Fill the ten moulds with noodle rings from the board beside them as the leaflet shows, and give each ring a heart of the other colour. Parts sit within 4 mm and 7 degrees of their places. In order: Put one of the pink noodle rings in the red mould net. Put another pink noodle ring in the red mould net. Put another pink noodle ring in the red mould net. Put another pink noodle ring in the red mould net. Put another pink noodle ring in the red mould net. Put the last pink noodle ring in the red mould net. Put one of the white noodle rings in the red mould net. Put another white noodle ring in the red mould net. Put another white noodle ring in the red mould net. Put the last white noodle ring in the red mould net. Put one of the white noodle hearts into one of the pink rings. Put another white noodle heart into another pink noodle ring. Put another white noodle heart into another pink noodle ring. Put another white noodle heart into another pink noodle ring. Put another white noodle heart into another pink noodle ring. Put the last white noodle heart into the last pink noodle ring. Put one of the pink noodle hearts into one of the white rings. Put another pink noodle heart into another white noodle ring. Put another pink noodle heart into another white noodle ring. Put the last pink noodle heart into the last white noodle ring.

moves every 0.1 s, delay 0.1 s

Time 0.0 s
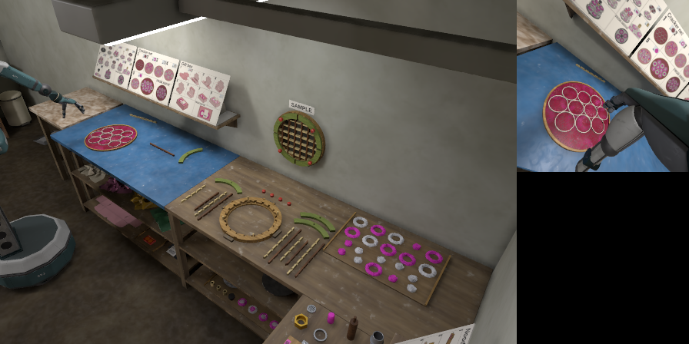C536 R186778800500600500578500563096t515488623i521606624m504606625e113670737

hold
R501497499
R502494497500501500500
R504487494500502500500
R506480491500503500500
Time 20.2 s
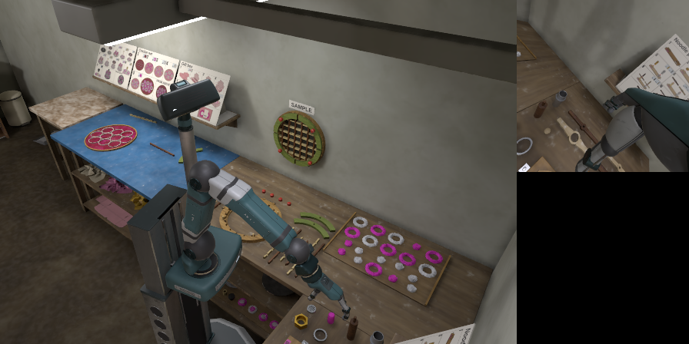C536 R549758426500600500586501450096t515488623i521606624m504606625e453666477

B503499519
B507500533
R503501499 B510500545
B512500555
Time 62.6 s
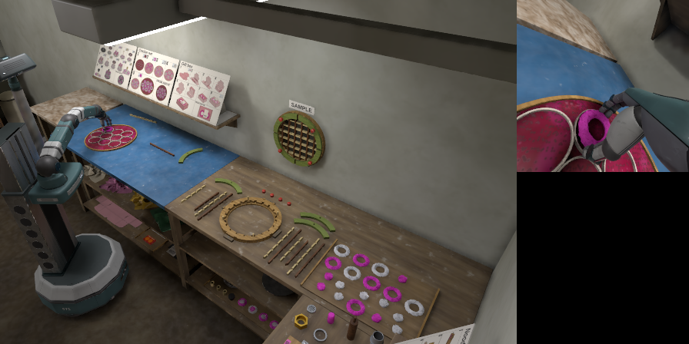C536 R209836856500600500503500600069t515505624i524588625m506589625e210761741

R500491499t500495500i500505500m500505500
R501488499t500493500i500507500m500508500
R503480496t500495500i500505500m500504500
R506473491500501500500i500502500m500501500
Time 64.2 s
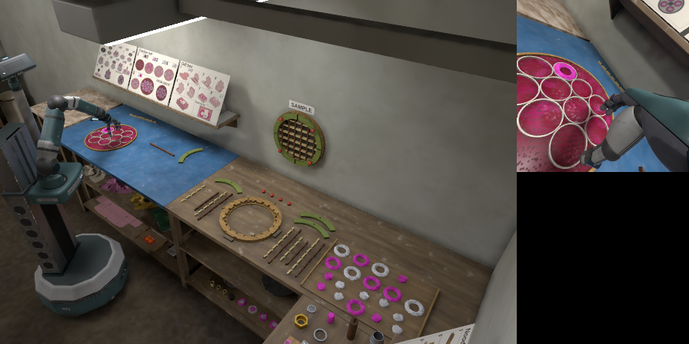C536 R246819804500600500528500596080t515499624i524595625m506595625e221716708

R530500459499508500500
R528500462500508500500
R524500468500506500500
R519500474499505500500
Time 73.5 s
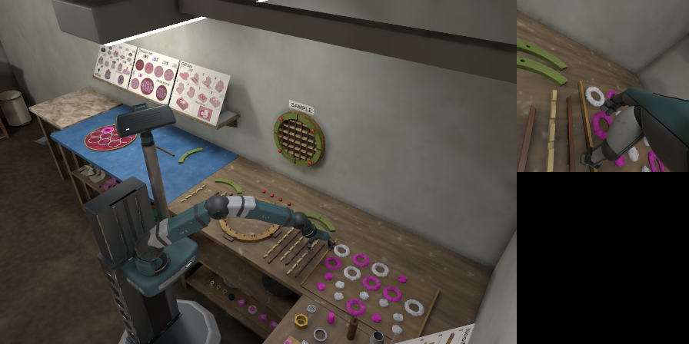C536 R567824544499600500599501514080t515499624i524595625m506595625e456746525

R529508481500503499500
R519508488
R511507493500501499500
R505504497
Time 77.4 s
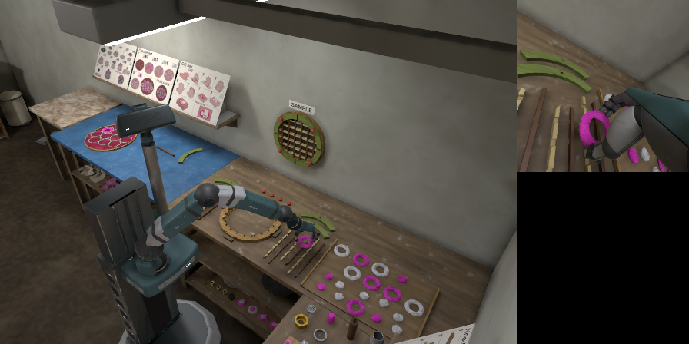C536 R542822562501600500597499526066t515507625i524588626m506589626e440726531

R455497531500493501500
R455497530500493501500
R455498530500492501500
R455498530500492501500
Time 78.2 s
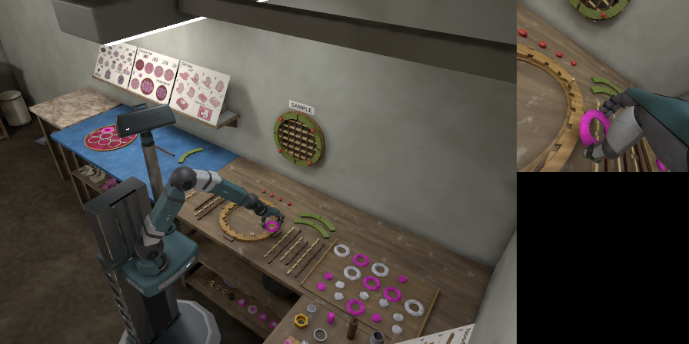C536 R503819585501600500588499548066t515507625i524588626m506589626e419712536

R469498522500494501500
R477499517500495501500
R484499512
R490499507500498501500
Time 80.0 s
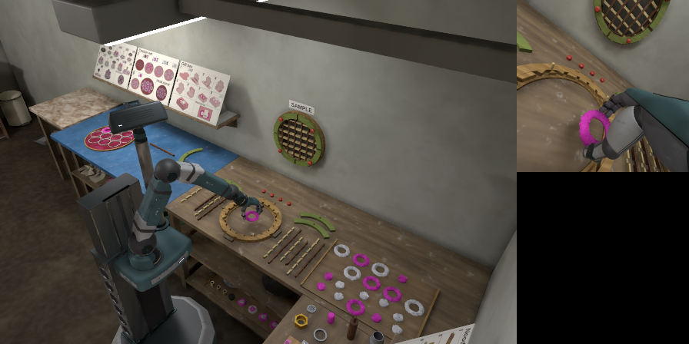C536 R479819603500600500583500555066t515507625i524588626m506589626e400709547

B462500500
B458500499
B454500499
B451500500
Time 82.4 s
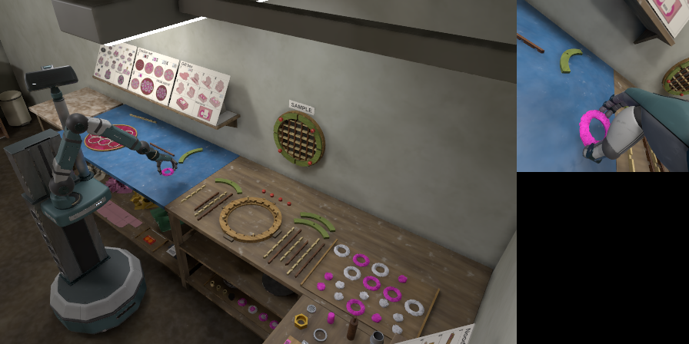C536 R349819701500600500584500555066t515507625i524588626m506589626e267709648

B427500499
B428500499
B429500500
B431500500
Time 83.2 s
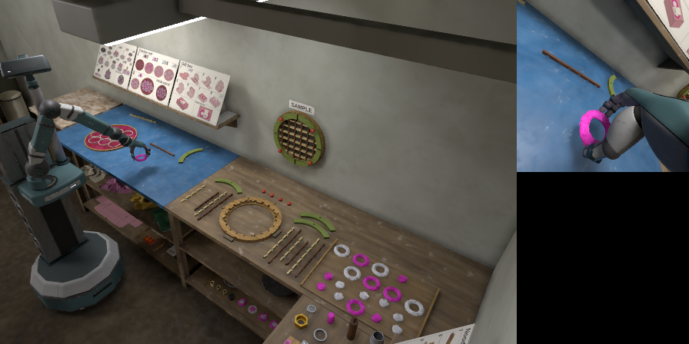C536 R301819738500600500584500554066t515507625i524588626m506589626e220709685

B442500500
B445500499
B447500499
B451500500
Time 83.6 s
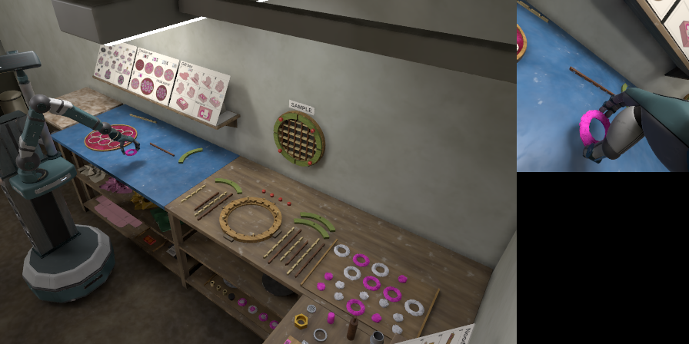C536 R280819755500600500584500554066t515507625i524588626m506589626e201709699

B454500500
B457500500
B460500500
Rt499509499i501495500 B465500500
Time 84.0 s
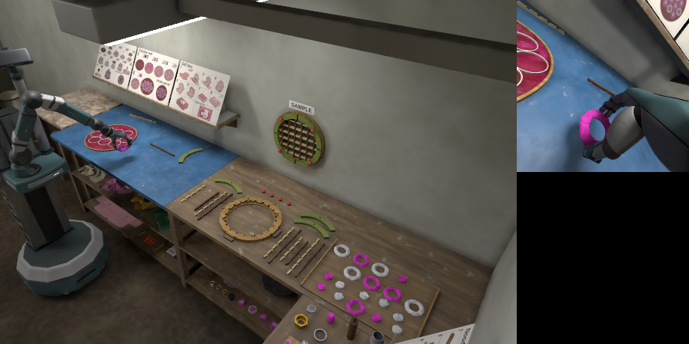C536 R266819765500600500584500554066t515507625i524588626m506589626e186709711

B468500500
B472500500
B476500500
B480500500
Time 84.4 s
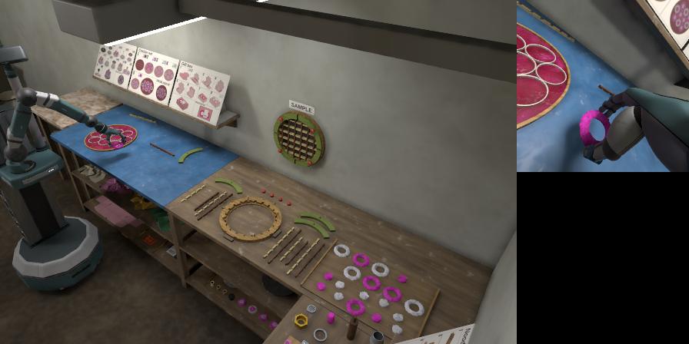C536 R255819774500600500584500554066t514507624i525588625m506589626e176709719

B483500499
Rt502509500i499495500 B487500500
B492500500
B496500500
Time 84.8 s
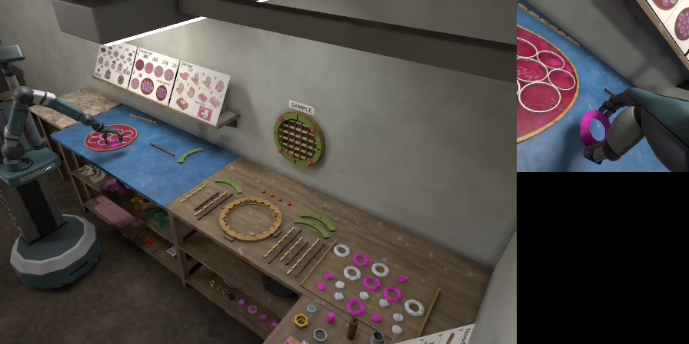C536 R250819778500600500584500554066t514507624i525588625m506589626e171709722

hold
hold
hold
R496500503500499500500
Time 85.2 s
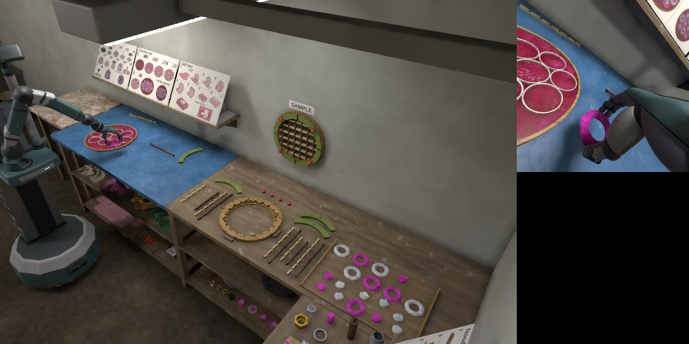C536 R250819778500600500584500554066t515507624i524588625m506589626e171709722

R492501507500498500500
R485501513500496500500
R479502520500494500500
R472503526500492500500
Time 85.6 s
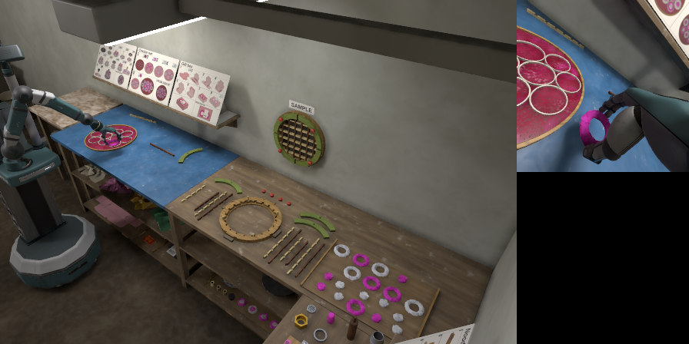C536 R245819782500600500581500558066t515507624i524588625m506589626e169709724

R466504531500490500500
R462504534500489500500
R461504536500489500500
R461504537501489501500
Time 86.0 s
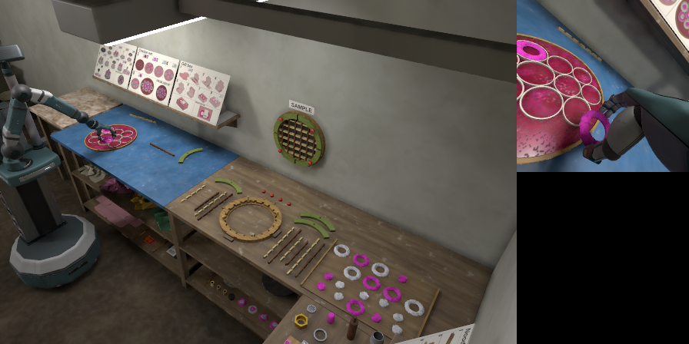C536 R231821794501600500572500570066t515507624i524588625m506589626e165709728

R460504537501489501500
R460505536500489501500
R461506535500489500500
R463507534501490500500
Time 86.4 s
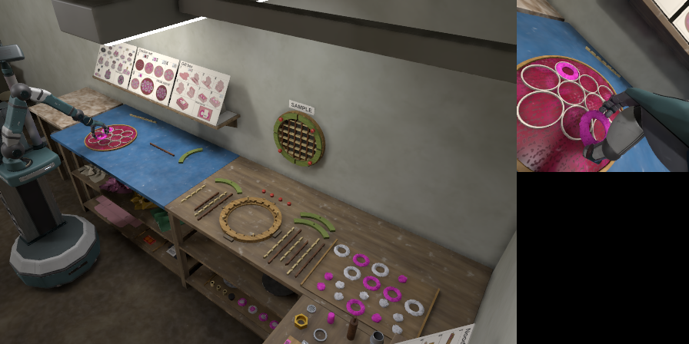C536 R214823809500600499559501580066t515507624i524588625m506589626e161710734

R465507532501491500500
R471509526500493501500
R477509520500494501500
R485509513
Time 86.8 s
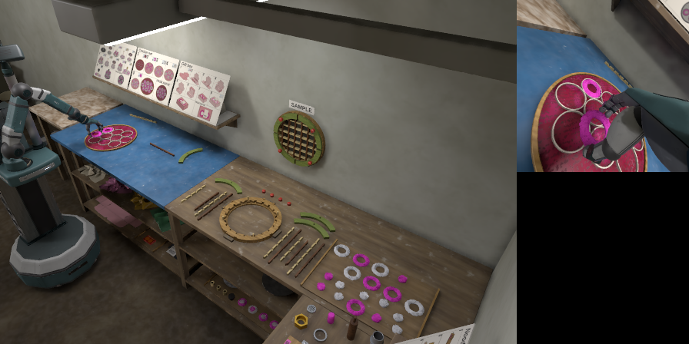C536 R200827822500600499548501588066t515507624i524588625m506589626e159712740

R492508507501498500500
R496505502
hold
hold
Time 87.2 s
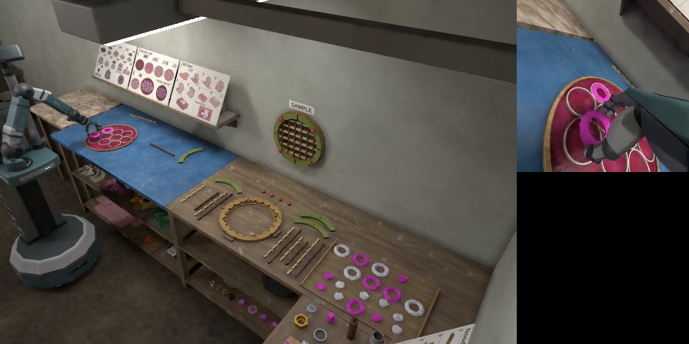C536 R198830823500600500547500589066t515507624i524588625m506589626e159713742

hold
R499504499
R498509497
R497512496
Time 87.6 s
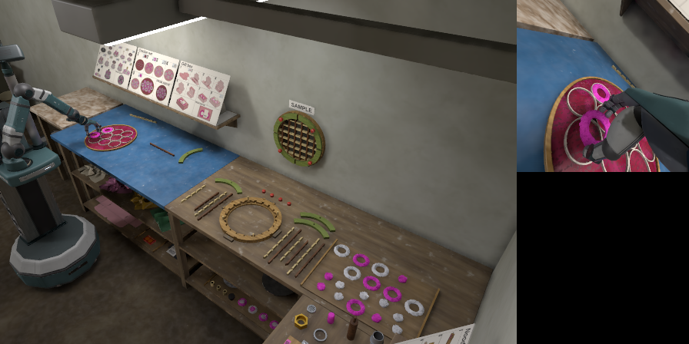C536 R198831823500600500547500588066t515507624i524588625m506589626e160714743

R498513496
R499511497
R499508498
R499505500
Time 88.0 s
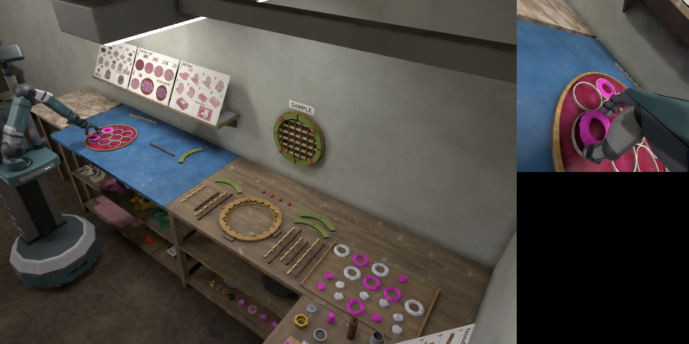C536 R197836822500600500547500588066t515507624i524588625m506589626e161715745

R500503500
hold
hold
hold
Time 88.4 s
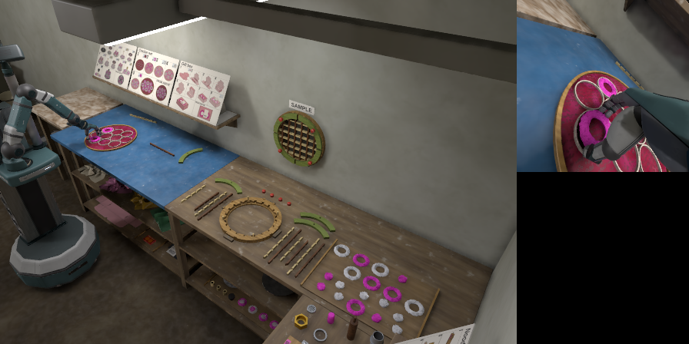C536 R197837822500600500547500588066t515507624i524588625m506589626e161716745

Rt501505500i500498500m500498500
R499498500t499500500i500499500m500499500
R499496500t500498500i500502500m500502500
R500494500t500496500i500504500m500504500
R500491500t500492500i500507500m500508500
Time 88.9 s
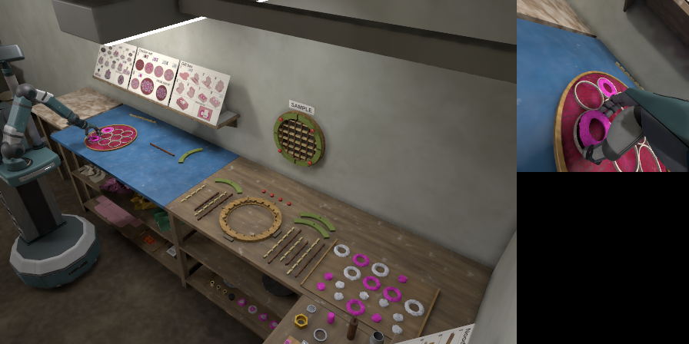C536 R197835822500600500547500589071t515505624i524590625m506591626e161715744

R501487499i500506500
R504478495500501500500t500496500i500502500m500502500
R510472489500503500500
R521472479500506500500
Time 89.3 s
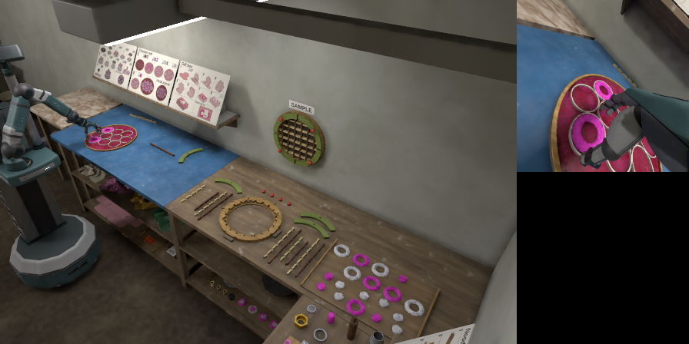C536 R198828820500600500548500588082t515498624i524595625m507596626e158711738

R531477470500509500500
R538484465500511500500
R541490461499512500500
R542495460499512500500
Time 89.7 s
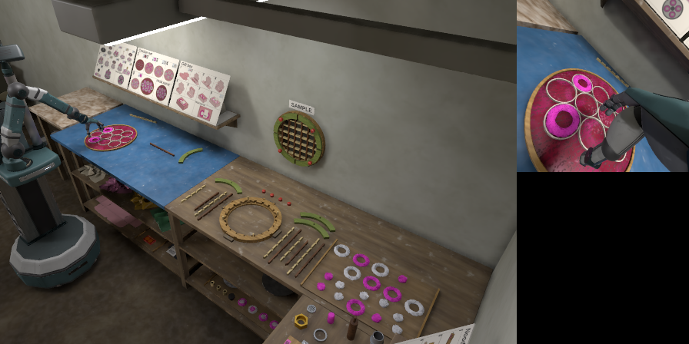C536 R212820808500600500560500580081t515499624i524594625m506595626e159707729

R542499460500512500500
R543500459500512500500
R543500458500513500500
R543500458500512500500
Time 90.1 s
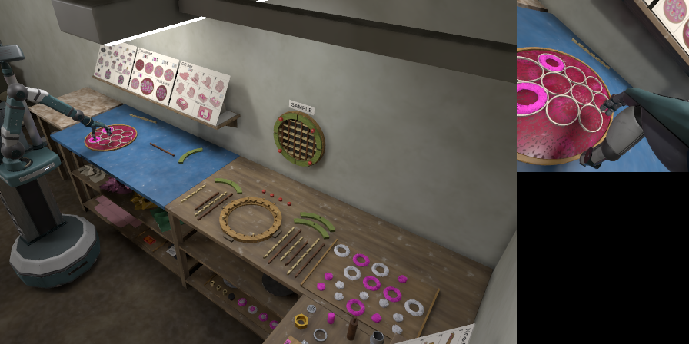C536 R229819792500600500573500568081t515499624i524594625m506595626e164707724

R543500458499512499500
R542500459499511499500
R539501461500511500500
R533501467500509500500
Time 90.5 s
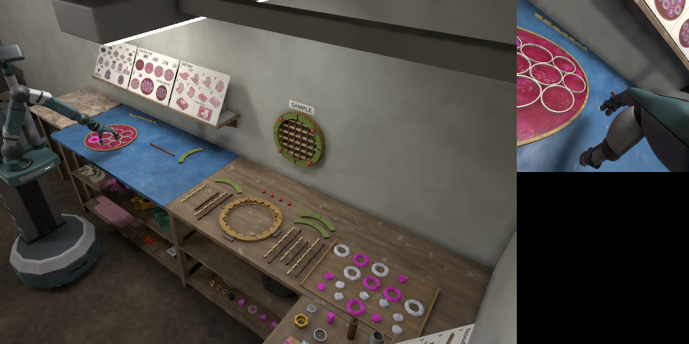C536 R249819774499600500585500552081t515499624i524594625m506595626e170708720

R527500473500507499500
R519500480500505499500
R512500487500503500500
R507500493
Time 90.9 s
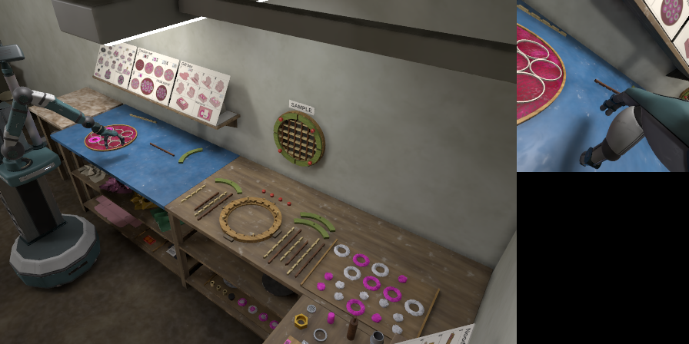C536 R257819766500600500589500545081t515499624i524594625m506595626e173709719

hold
hold
hold
R500500499500500500500
B502500500
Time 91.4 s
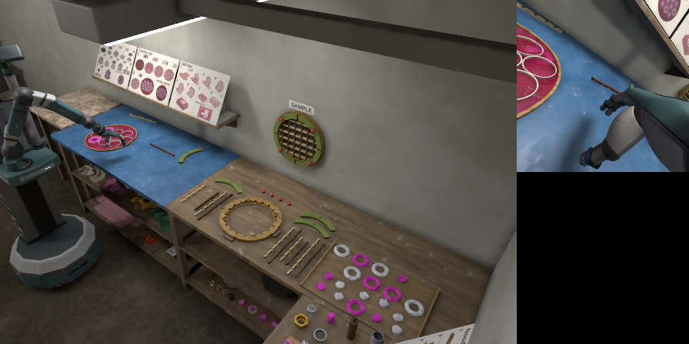C536 R258819765500600500589500545081t515499624i524594625m506595626e174709719

B505500500
B509500500
B514500500
B518500500
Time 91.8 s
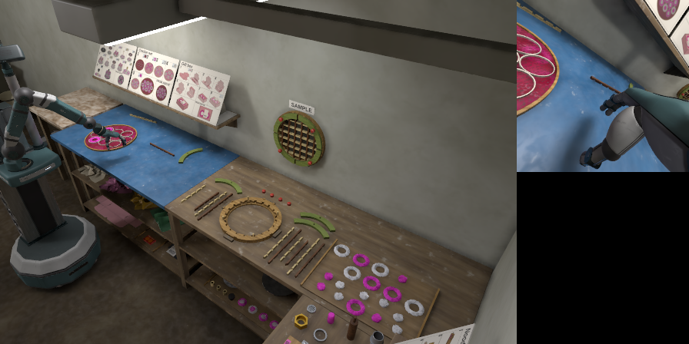C536 R261819763500600500590500545081t515499624i524594625m506595626e177709716

B521500501
B525500501
B529500501
B533500501
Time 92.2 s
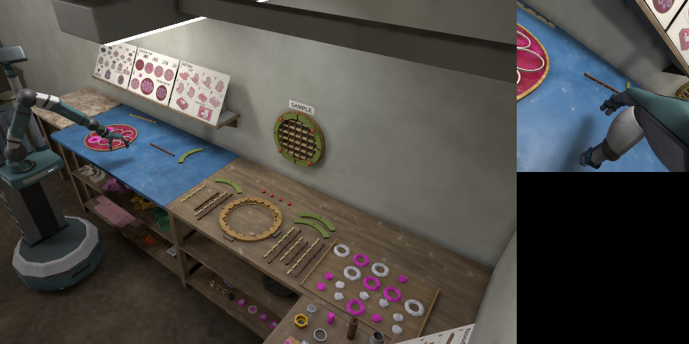C536 R269819756500600500589500545081t515499624i524594625m506595626e185709710

B536500501
B539500501
B543500501
B547500501
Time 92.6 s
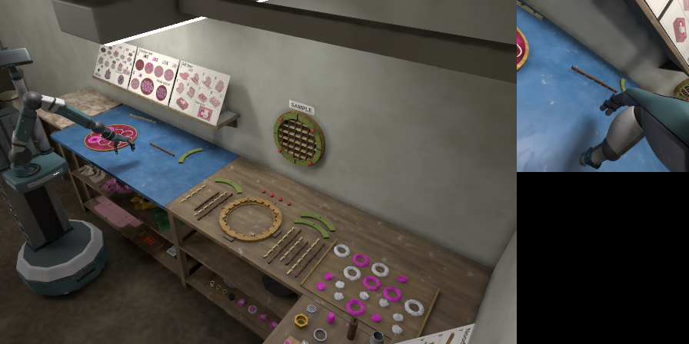C536 R281819748500600500589500545081t515499624i524594625m506595626e198709700

B550500501
B552500501
B555500502
B558500502
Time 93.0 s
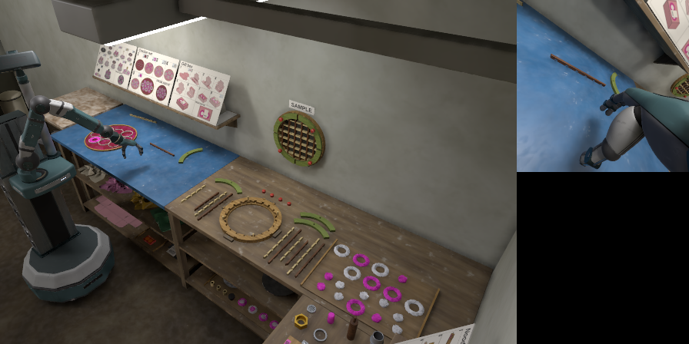C536 R298819735500600500589500545081t515499624i524594625m506595626e216709686

B560500502
B562500502
B565500502
B567500502
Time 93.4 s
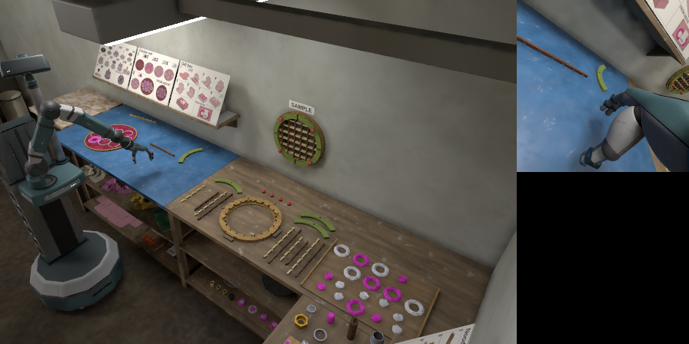C536 R319819719500600500589500546081t515499624i524594625m506595626e238709670

B569500502
B570500502
B572500502
B573500502
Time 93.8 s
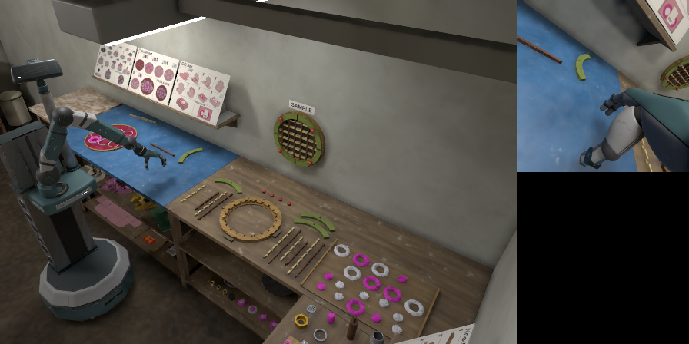C536 R343819702500600500589500546081t515499624i524594625m506595626e262709652

B574500502
B575500502
B576500502
B576500502
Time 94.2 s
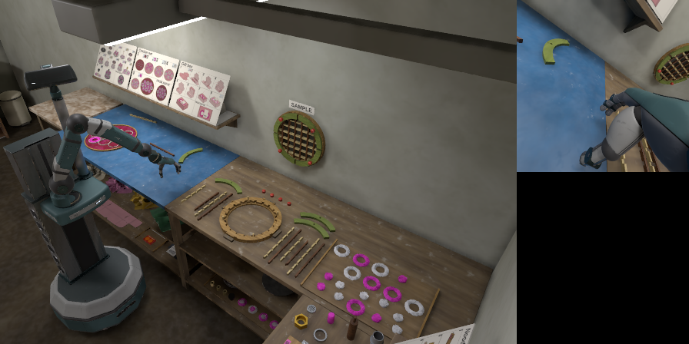C536 R368819683500600500588500547081t515499624i524594625m506595626e288709633

B576500502
B576500502
B576500502
B576500502
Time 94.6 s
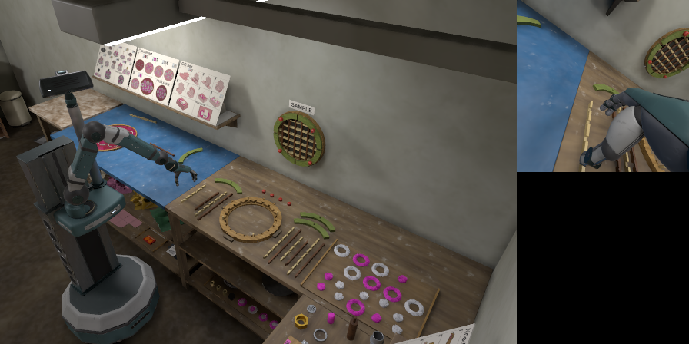C536 R395819664500600500588500547081t515499624i524594625m506595626e315709613

B575500502
B574500502
B572500502
B572500502
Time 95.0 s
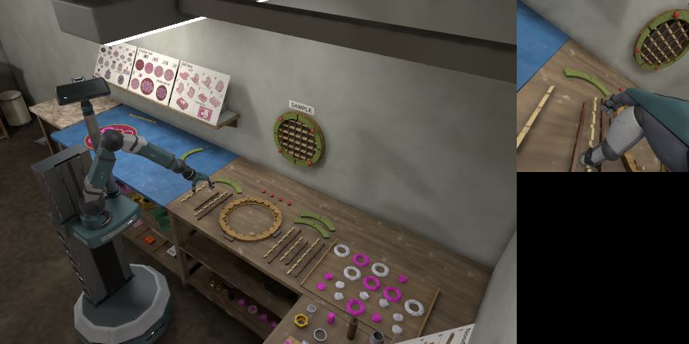C536 R424819644500600500588500548081t515499624i524594625m506595626e341709594

B571500502
B569500502
B566500502
B564500502
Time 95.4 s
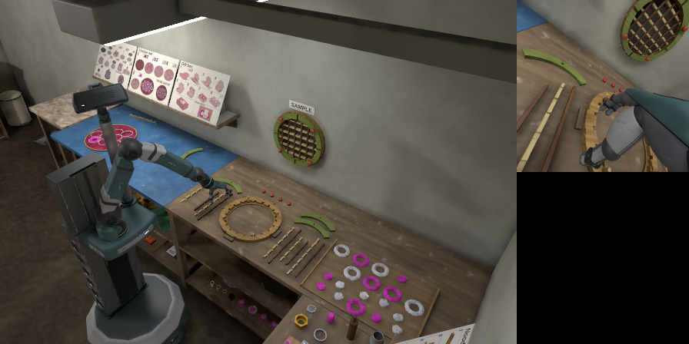C536 R448819627500600500588500548081t515499624i524594625m506595626e366709577

B563500501
B561500501
B558500502
B554500502
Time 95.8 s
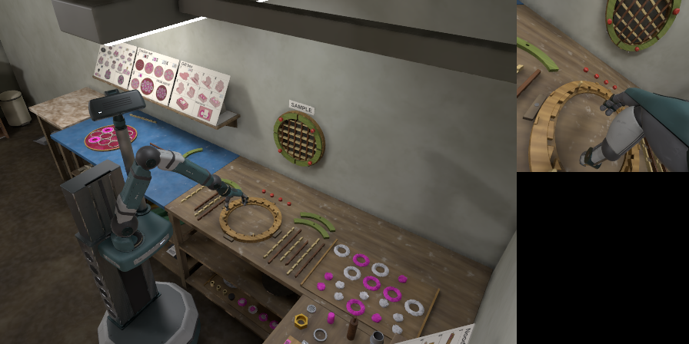C536 R467819613500600500588500548081t515499624i524594625m506595626e387709562

B552500501
B549500501
B547500501
B543500501
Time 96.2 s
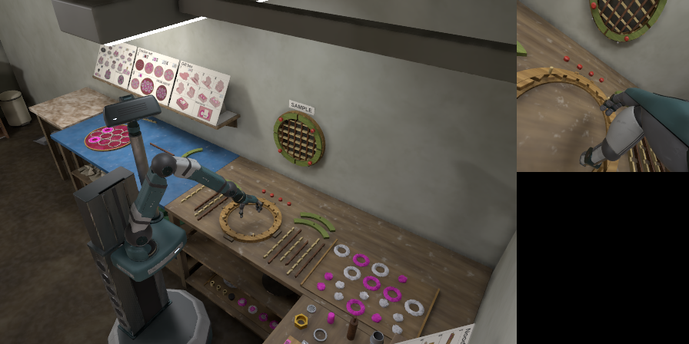C536 R485819601500600500587500549081t515499624i524594625m506595626e405709549

B540500501
B536500501
B532500501
B529500501
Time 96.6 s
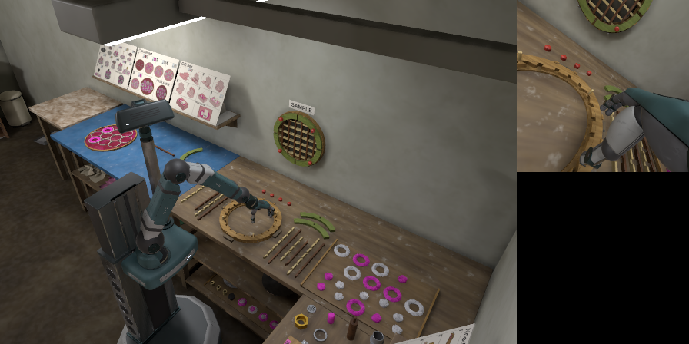C536 R499819592500600500587500549081t515499624i524594625m506595626e418709540

B525500501
B521500501
B518500500
B514500500
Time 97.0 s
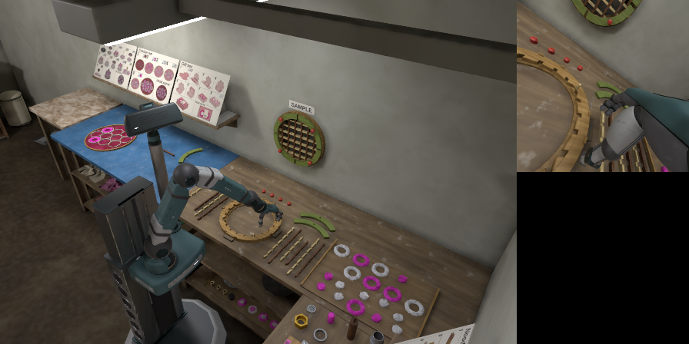C536 R507819586500600500587500549081t515499624i524594625m506595626e426709535

B509500500
B505500499
hold
hold
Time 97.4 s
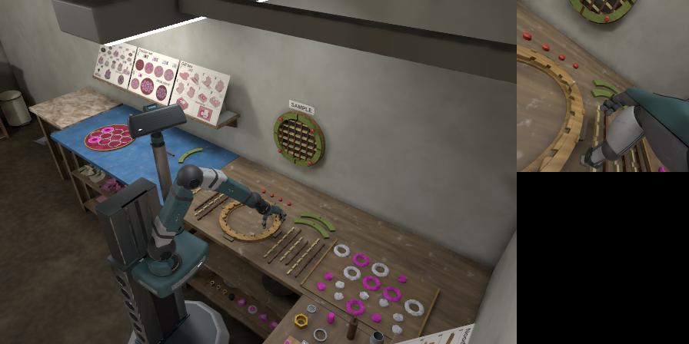C536 R510819584500600500587500549081t515499624i524594625m506595626e428709533

hold
hold
B505500495
B516500486
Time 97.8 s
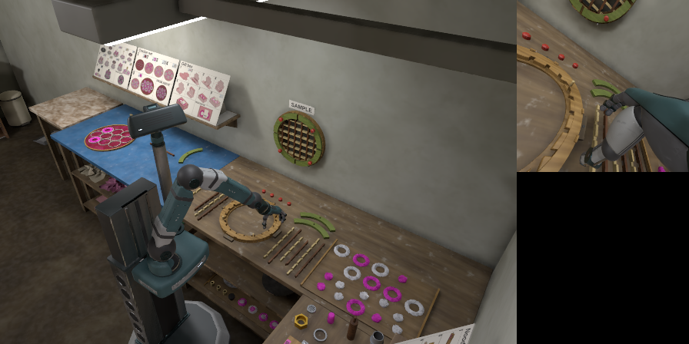C536 R510819584500600500587500549081t515499624i524594625m506595626e429709533

B523500480
B519500483
hold
hold
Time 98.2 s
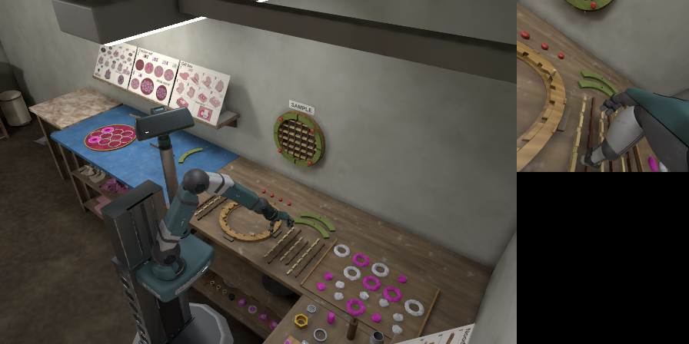C536 R520819573500600500589500545081t515499624i524594625m506595626e435710526

hold
hold
hold
hold
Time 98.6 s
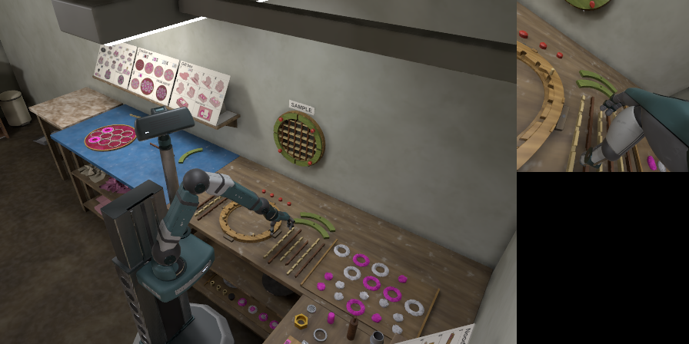C536 R519819573500600500589500545081t515499624i524594625m506595626e435709527

R503500495500501500500
R508500490500503500500
R514501482500505500500
R519502474500506500500
